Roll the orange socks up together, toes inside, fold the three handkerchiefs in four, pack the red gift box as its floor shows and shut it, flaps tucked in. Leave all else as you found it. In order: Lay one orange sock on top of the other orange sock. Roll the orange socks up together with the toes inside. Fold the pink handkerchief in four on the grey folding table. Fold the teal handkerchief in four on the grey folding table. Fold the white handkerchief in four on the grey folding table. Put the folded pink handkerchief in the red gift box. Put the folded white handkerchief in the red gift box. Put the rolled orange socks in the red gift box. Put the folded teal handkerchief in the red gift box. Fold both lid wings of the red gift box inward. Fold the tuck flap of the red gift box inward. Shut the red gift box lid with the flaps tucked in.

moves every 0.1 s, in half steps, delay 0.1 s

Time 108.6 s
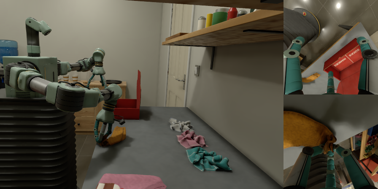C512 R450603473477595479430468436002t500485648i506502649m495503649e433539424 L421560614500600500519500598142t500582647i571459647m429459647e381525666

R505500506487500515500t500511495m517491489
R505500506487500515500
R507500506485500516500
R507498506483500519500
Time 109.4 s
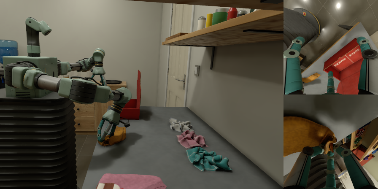C512 R453603475459584463438445444001t500485647i505502649m495503649e441536438 L421560614500600500519500598142t500582647i571459647m429459647e381525666

R507494506482500522500
R504496505480500523500
R506496504480500523500
R504496505481500520500
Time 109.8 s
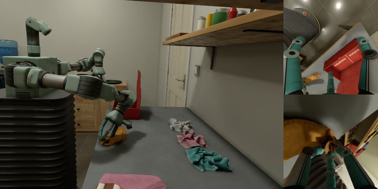C512 R453602476450574455445433450001t500486647i505502649m495503649e445533448 L421560614500600500519500598142t500582647i571459647m429459647e381525666

R504494503486500513500
R501496502
R500496500497500504500
hold
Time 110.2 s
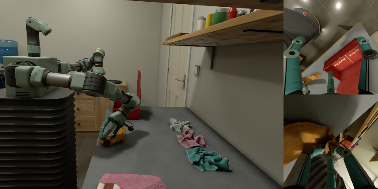C512 R454601477444565449452424457001t500486647i505502649m495503649e447532457 L421560615500600500519500598142t500582647i571459647m429459647e381525666

hold
hold
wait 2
R496498497
R496500495
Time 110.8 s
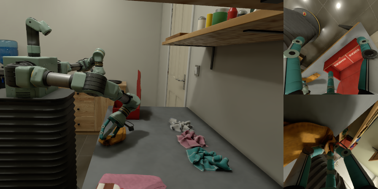C512 R454601477443564449452424457001t500486647i505502649m495503649e447532458 L421560614500600500519500598142t500582647i571459647m429459647e381525666

hold
R496500495
hold
hold
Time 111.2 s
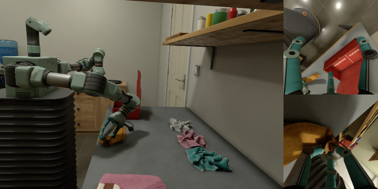C512 R454601477443564449452424457001t500486647i505502649m495503649e447532458 L421560614500600500519500598142t500582647i571459647m429459647e381525666

hold
R500498500
R502496504500498500500
R503496505
R503494507500496500500
R503494507500496500500
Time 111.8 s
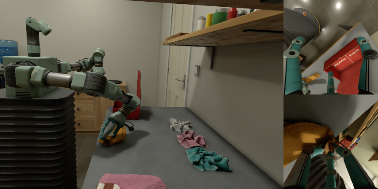C512 R454601477444564448452423457001t500486647i505502649m495503649e447532458 L421560614500600500519500598142t500582647i571459647m429459647e381525666

R503494507500496500500
hold
hold
hold
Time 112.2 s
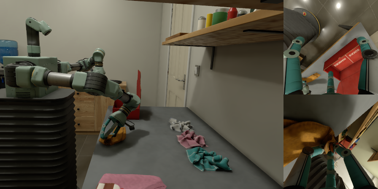C512 R455601478445564447453423456001t500486647i505502649m495503649e448532460 L421560614500600500519500598142t500582647i571459647m429459647e381525666

hold
R497496499
R497494499502500499500t500508496i487493491m513493491
R497492499503498496500t500502498i499500495m501500495
R499492498505498496500t500496499i511507498m491506497
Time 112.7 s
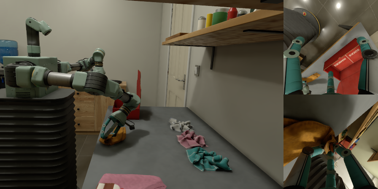C512 R455601479445564447453423456001t500486647i505502649m495503649e448531461 L421560614500600500519500598142t500582647i571459647m429459647e381525666

R500492500506500495500t500494500i512507498m488507498
R504494503506500495500t500494501i512507500m488507500
R504498505506500495500t500497501i506504501m493504501
R508498507506500493500i502501500
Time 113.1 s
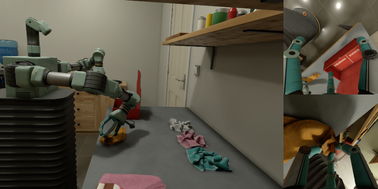C512 R456600479447567449452426453023t500480647i517509646m484510646e447531459 L421560614500600500519500598142t500582647i571459647m429459647e381525666

R508500507506500493500m500500501
R508500507506500493500
R508500507506500495500t500501500m501499500
R509498509506500495500
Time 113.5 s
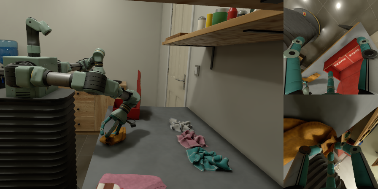C512 R458600481449571451449429451025t500479647i517510646m482510647e447531458 L421560614500600500519500598142t500582647i571459647m429459647e381525666

R509498509506500495500
R509498509507500492500
R508500507
R508500507506500493500
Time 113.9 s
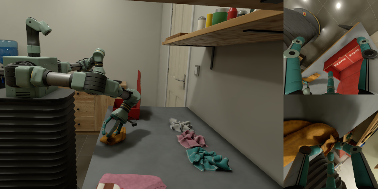C512 R459600482451573453447432449023t500480647i517510646m483510647e447531458 L421560614500600500519500598142t500582647i571459647m429459647e381525666

R505500506505500496500
R503498505505500496500
R501498502
hold
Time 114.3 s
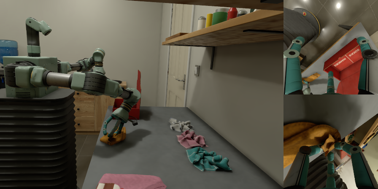C512 R460601484453576455445435447023t500480647i517510646m483510647e447531458 L421560614500600500519500598142t500582647i571459647m429459647e381525666

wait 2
R499492498503500496500t500492500i507504501m493504500
R500486500506500495500t500487500i511507501m489507500
R500476500510500489500
R500468500515500484500i506504500e492494460
